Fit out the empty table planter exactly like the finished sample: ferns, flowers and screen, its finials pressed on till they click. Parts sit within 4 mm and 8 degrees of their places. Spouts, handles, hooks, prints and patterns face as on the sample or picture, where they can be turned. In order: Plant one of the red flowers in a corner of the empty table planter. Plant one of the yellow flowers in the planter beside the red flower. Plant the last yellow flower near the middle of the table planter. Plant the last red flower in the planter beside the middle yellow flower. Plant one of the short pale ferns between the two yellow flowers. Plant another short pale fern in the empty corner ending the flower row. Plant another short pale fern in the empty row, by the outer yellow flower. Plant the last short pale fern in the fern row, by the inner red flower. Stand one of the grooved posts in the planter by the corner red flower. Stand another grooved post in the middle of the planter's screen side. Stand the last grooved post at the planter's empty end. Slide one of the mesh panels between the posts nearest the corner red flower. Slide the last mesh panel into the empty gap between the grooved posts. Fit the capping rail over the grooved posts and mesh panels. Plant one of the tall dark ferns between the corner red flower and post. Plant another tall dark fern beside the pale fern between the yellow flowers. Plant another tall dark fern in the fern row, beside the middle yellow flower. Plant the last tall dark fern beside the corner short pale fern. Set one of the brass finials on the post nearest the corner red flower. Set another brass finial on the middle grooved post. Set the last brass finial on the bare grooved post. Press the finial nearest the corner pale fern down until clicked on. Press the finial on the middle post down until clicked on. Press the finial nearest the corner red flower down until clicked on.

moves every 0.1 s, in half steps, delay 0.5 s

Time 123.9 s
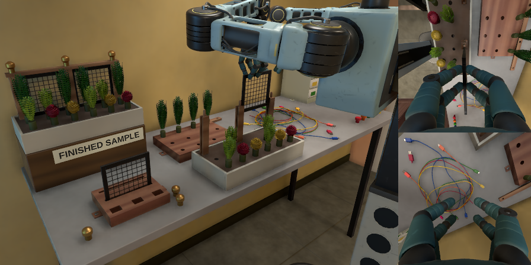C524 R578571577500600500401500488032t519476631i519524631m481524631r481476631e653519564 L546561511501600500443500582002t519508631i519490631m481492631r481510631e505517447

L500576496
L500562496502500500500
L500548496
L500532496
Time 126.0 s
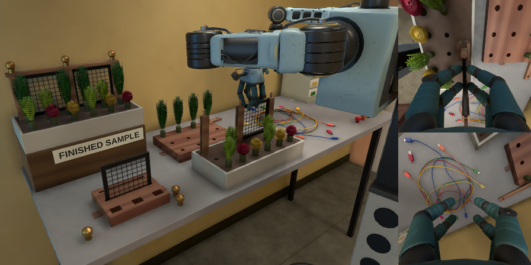C524 R577571576500600500401500488032t519476631i519524631m481524631r481476631e653519564 L546587511500600500442500582010t519513631i519486632m481488631r481514631e504528446

L500488496
L500466496
L495440488
L487418475
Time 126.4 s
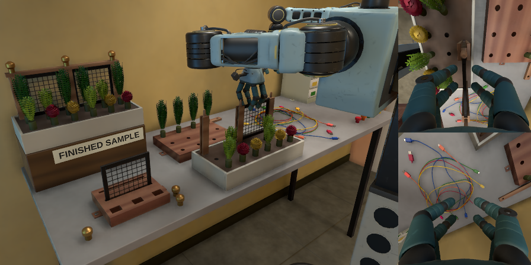C524 R578571576500600500401500488032t519476631i519524631m481524631r481476631e653519564 L546587511500600500442500582024t519520631i519479632m481480631r481520631e504528446

L470420449
L448438422
L431466401
L421492388
L415508386498498500500
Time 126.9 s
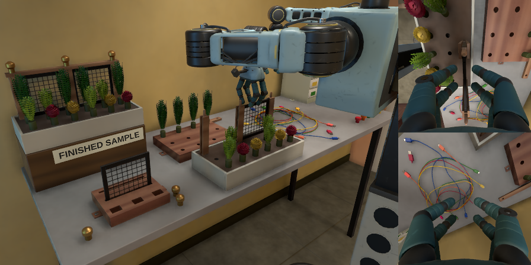C524 R578571577500600500401500488032t519476631i519524631m481524631r481476631e653519564 L546581510500600500442500582024t519520631i519479632m481480631r481520631e503525445

L411516386
L407520388
L405522390
L403522394
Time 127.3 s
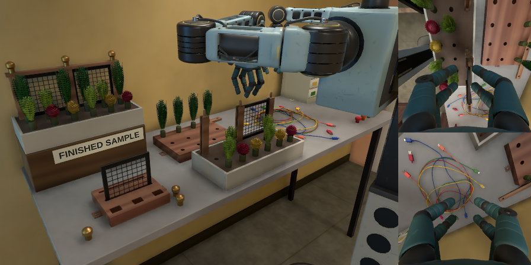C524 R578571576500600500401500488032t519476631i519524631m481524631r481476631e653519564 L537571498500600501442499582024t519520631i519479632m481480631r481520631e497522429

L399522399
L395522401
L391522405
L390522407498498500500
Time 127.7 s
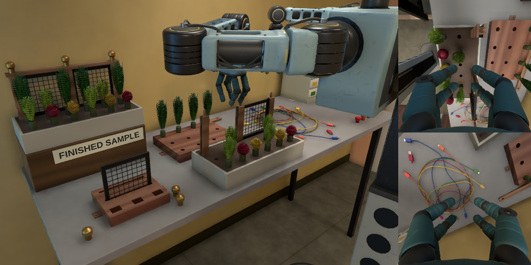C524 R577571576500600500401500488032t519476631i519524631m481524631r481476631e653519564 L522574480500600501442499581024t519520631i519479632m481480631r481520631e494524406

L388522411
L384520415
L382520419
L380520424
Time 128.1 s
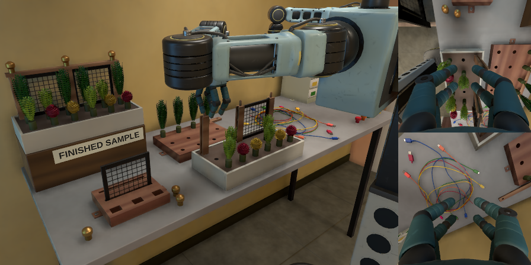C524 R577571576500600500401500488032t519476631i519524631m481524631r481476631e653519564 L506577464501600501442500581024t519520631i519479632m481480631r481520631e498525385

L378522426
L377522430
L373522434
L375528440e483502523
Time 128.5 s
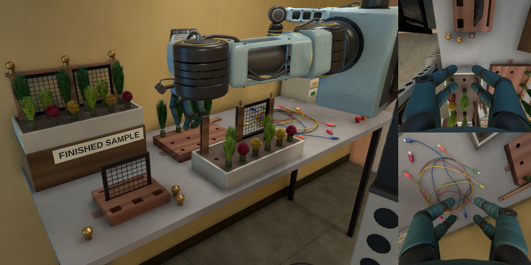C524 R577571576500600500401500488032t519476631i519524631m481524631r481476631e653519564 L487581450501600500441501581024t519520631i519479632m481480631r481520631e504525374

L381536445500498504500e480502533
L402544457
L430552469
L461554482
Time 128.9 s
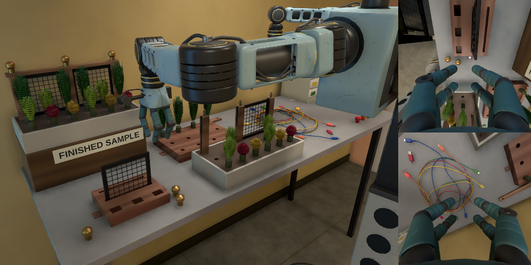C524 R577571576500600500401500488032t519476631i519524631m481524631r481476631e653519564 L467584438502600500441501581024t519520631i519479632m481480631r481520631e505525373

L484548493
L496538496
L502528500
L502516500
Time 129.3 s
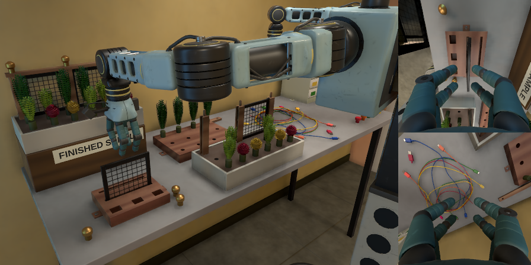C524 R577571576500600500401500488032t519476631i519524631m481524631r481476631e653518564 L448591430502600501441500580024t519520631i519479632m481480631r481520631e502526378

L502508500
hold
hold
hold
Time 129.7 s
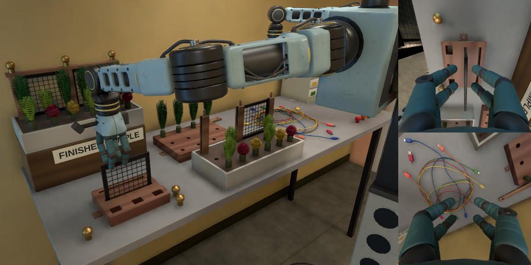C524 R577571576500600500401500488032t519476631i519524631m481524631r481476631e653518564 L444598429501600500441500580024t519520631i519479632m481480631r481520631e501528379

hold
hold
L504498500
L504498502
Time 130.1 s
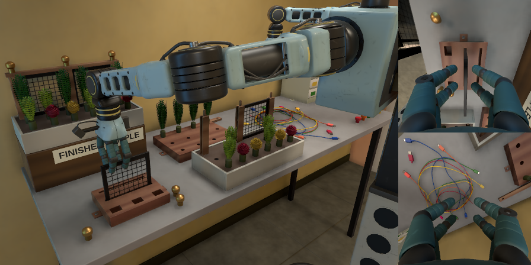C524 R577571576500600500401500488032t519476631i519524631m481524631r481476631e653518564 L444600429500600500440500580024t519520631i519479632m481480631r481520631e501528380

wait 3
L504496502t500494500i500507500m500506500r500495500
hold
L502496502t500494500r500495500
Lt500494500i500507500m500506500r500495500
Lt500494500i500507500m500506500r500495500
Lt500494500m500506500r500495500
